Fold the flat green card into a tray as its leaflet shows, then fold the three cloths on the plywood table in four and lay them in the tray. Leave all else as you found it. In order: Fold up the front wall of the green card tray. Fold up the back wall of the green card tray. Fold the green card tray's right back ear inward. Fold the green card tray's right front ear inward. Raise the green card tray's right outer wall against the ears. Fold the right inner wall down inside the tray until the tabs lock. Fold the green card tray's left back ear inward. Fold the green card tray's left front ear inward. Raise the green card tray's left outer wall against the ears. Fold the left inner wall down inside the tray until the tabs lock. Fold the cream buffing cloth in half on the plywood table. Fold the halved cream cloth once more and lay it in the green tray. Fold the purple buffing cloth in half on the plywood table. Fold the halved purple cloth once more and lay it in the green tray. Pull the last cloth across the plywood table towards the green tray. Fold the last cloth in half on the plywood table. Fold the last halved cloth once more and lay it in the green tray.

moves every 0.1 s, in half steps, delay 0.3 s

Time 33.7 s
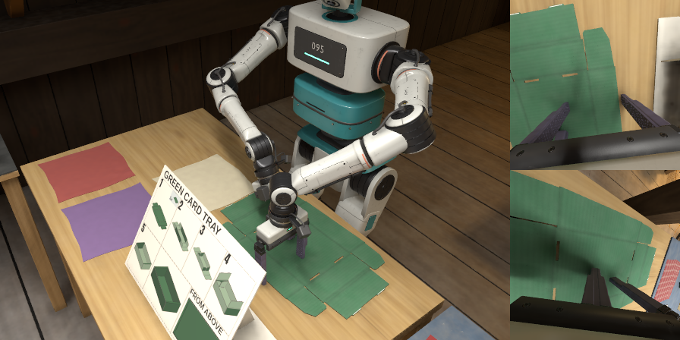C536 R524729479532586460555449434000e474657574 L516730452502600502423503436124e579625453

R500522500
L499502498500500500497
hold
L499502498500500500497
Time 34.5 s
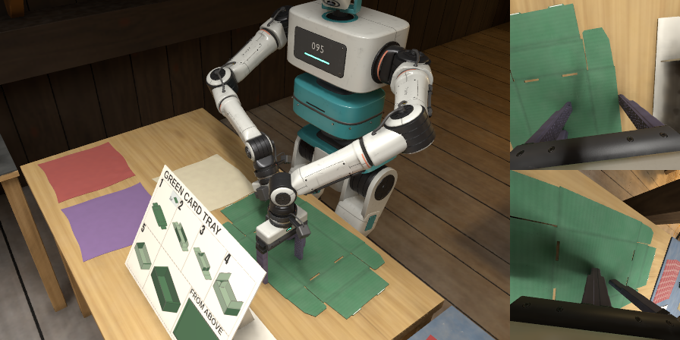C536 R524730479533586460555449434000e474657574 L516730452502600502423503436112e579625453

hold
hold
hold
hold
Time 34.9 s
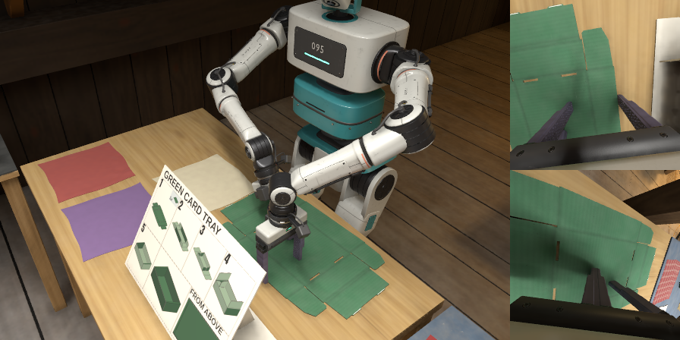C536 R524730479533586460555449434000e474657574 L515730452502600501423502436108e579625453

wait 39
L504502502
L504500502
L504496502
L504496502
L503494501
L503492501
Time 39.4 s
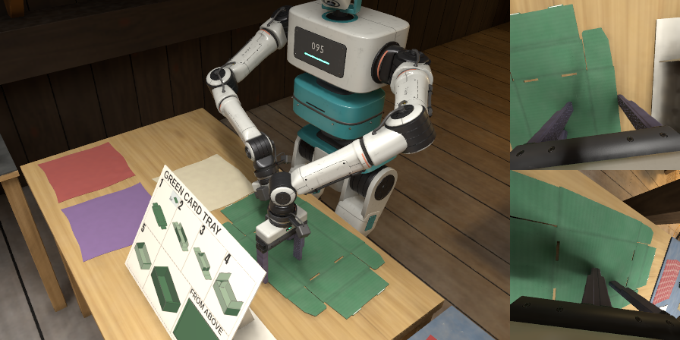C536 R524730479533586460555449434000e474657574 L516730452502600501423502436108e579624453

L503492501
L503492501502500499497
L501492497500500500496
L499494498
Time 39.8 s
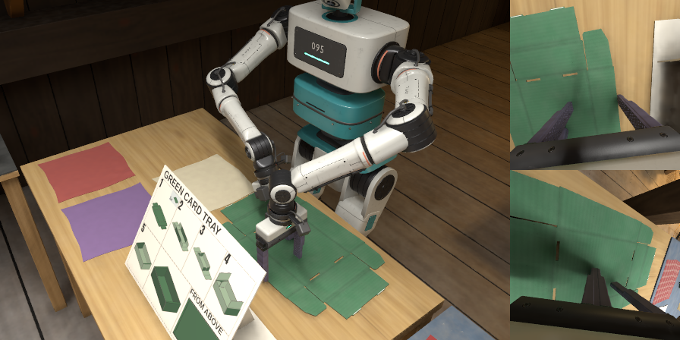C536 R524730479533586460555449434000e474657574 L516728452502600502423503436106e580624452

L499494498
L499496498502500499497
L501498497
L501500497500500500497
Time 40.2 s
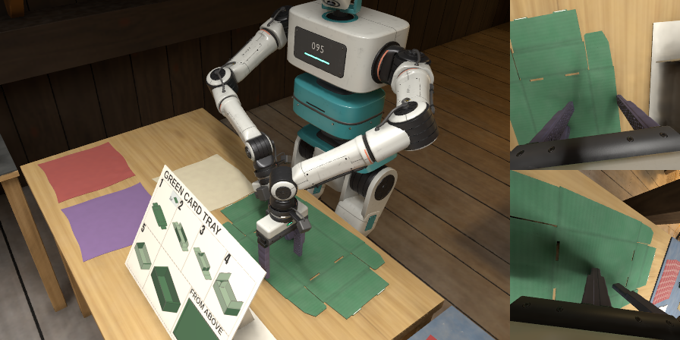C536 R524730479533586460555449434000e474657574 L516726452502600502423503436102e580623452

hold
L499502498500500500497
hold
L499504498500500500497
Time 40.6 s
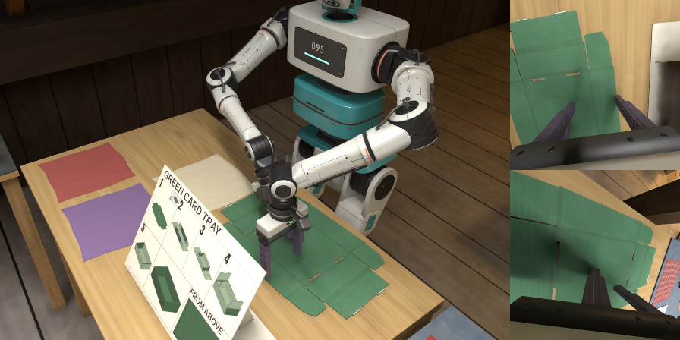C536 R524730479533586460555449434000e474657574 L516725452503600502423503436096e580622452

hold
L497504495
L494504490502500499500
L490508485
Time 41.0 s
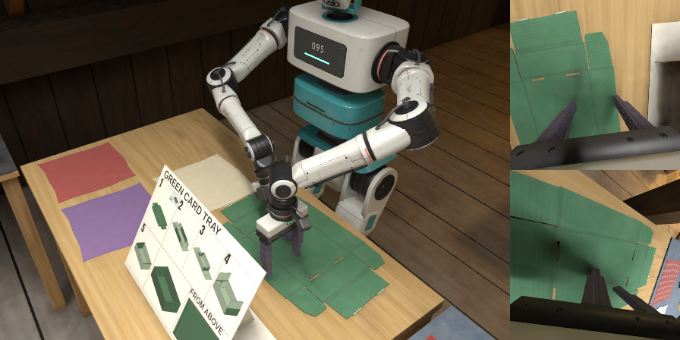C536 R524730479533586460555449434000e474657574 L516725452503600502423503436090e580622452

L487510480502500499500
L487512480502500499479
L487512480502500499500
L491514486
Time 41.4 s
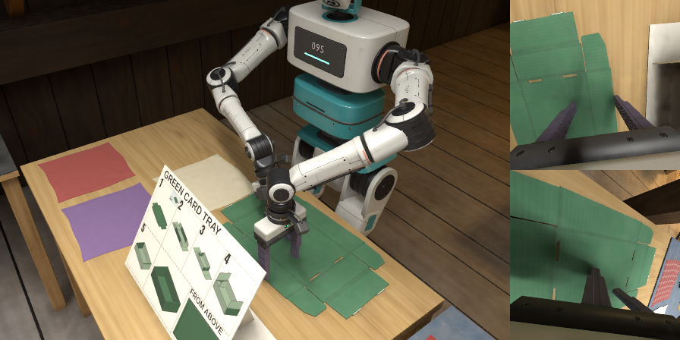C536 R524730479533586460555449434000e474657574 L514726449503600503423504436090e578624453

L496516493
L498514497
L499510498
hold
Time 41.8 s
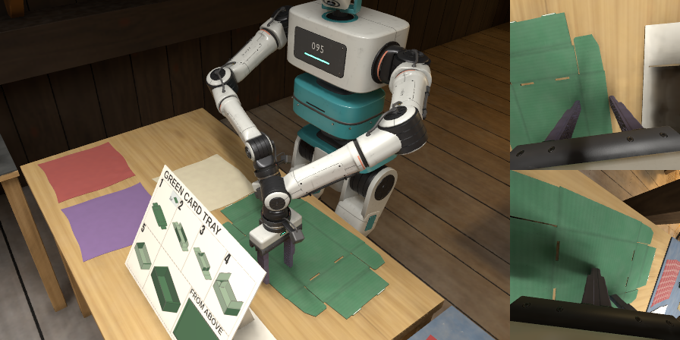C536 R524730479533586460555449434000e474657574 L512729447504600503423505436069e575627454

L501506497
L501508497
hold
hold
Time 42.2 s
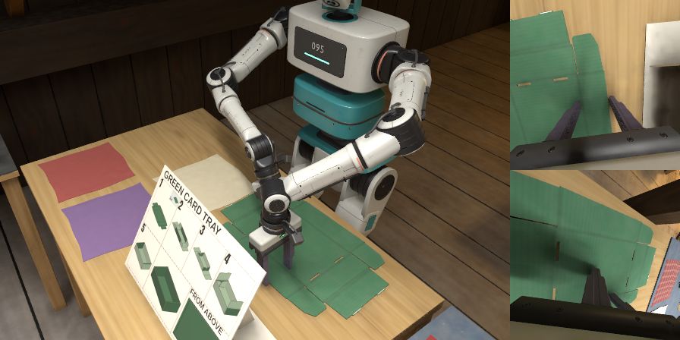C536 R524730479533586460555449434000e474657574 L512730447504600503423505436069e575627454

L503506501
L504506502
L505506504
L508506505
hold
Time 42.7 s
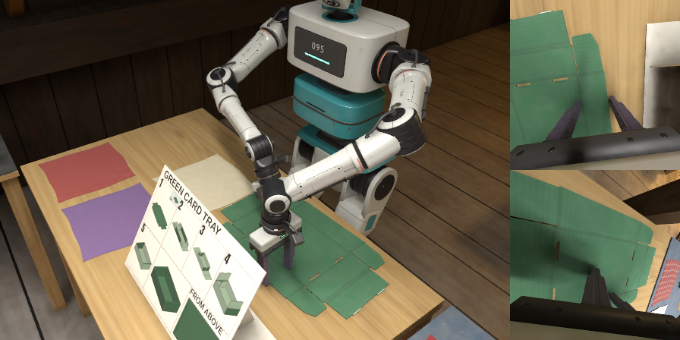C536 R524730479533586460555449434000e474657574 L512730447503600503423504436070e576627454

L507506503
L507506503
hold
L507506503
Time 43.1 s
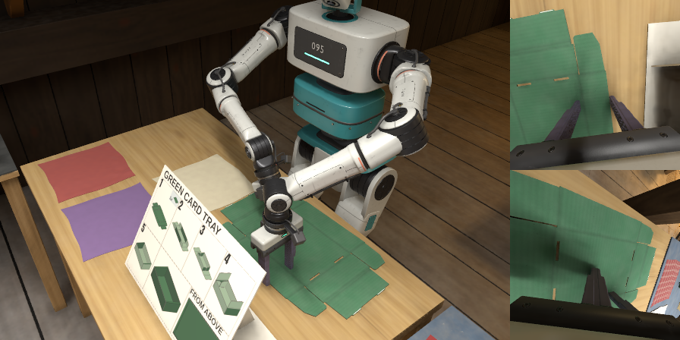C536 R524730479533586460555449434000e474657574 L513730447503600502423504436070e576627453

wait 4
L508506505
L509506506
L509504506
L508502505
L508500505
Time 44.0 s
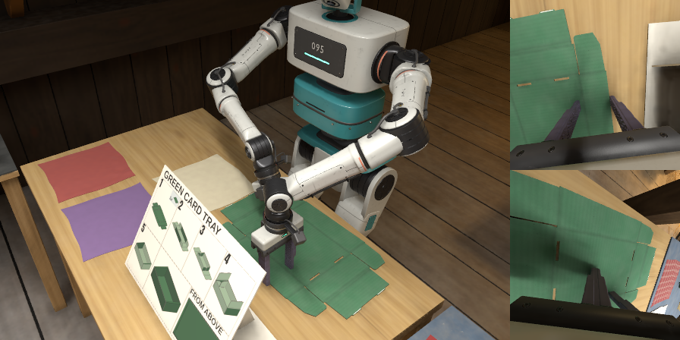C536 R524730479533586460555449434000e474657574 L513730448503600502423503436071e577627453

L506498506
L506496506
L505496504
L505494504
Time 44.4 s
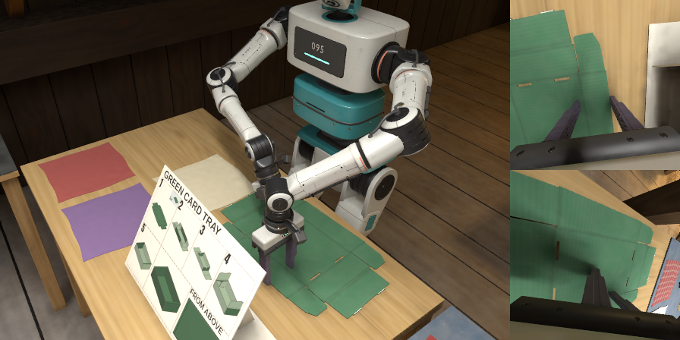C536 R524730479533586461555449434000e474657574 L514730448503600502423503436071e577626453

L506492506
L506490506
L506490506
L507490507
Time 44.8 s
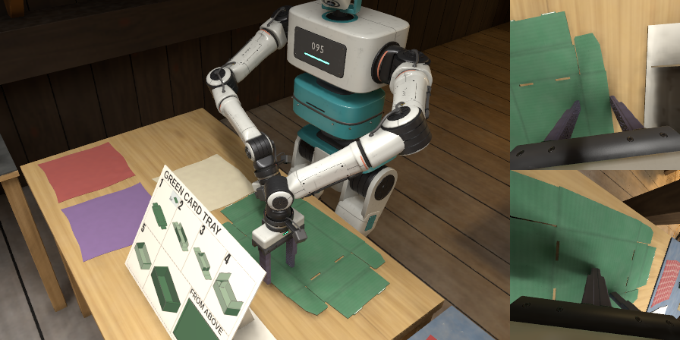C536 R524730479533586461555449434000e474657574 L514729448503600502423504436071e578625453

L506490506
L502494499
hold
hold
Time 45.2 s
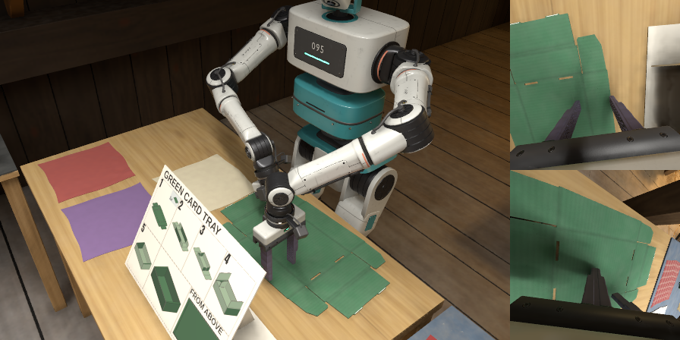C536 R524730479533586460555449434000e474657574 L515726449504600503423505436069e579624453

R497520499
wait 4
L498504497
hold
hold
hold
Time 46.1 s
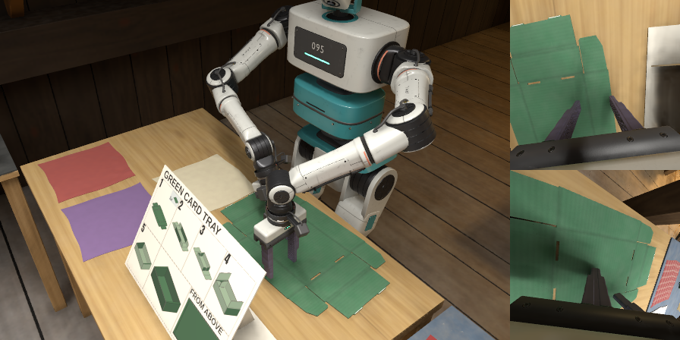C536 R524729479533586460555449434000e474657574 L515725449504600503423505436069e579624453

L497506495
L492510491
L491516489
L491518489500498500500
L495518492
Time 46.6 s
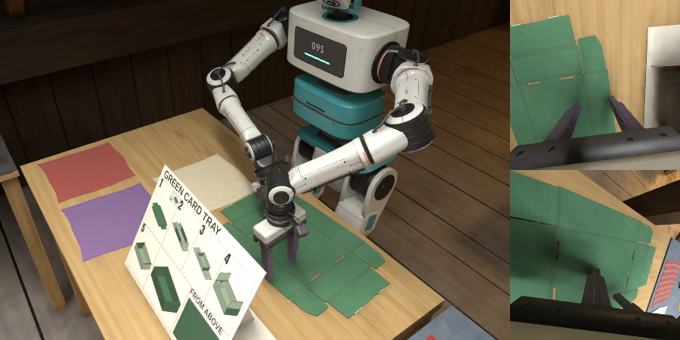C536 R524729479533586460555449434000e474657574 L514726448504600503423505436069e578625453

L498516497
L499514498
L499510498
L499508498
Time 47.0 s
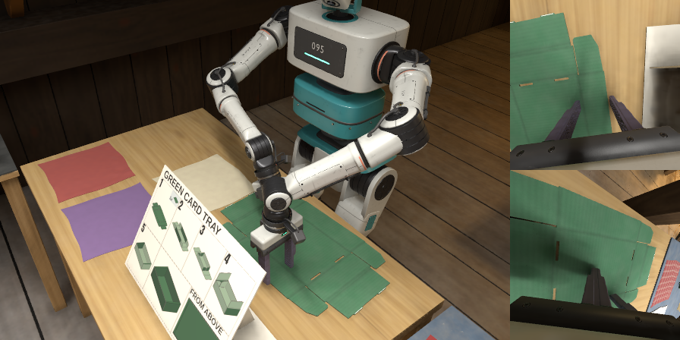C536 R524729479533586460555449434000e474657574 L513729447504600503424505436069e576627453

L502510499
R497522499 L503510501
L504510502
L505510504
